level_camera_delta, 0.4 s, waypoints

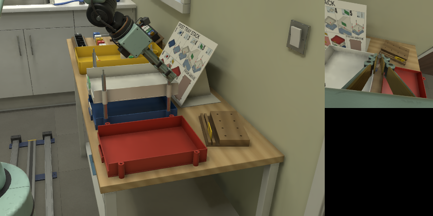R 32 467 1221, 64 72 25, 36 1 -93, 12. Base. Camera 668, 1 44 90, 100 -2 0

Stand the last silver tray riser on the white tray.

R500501500500500500521
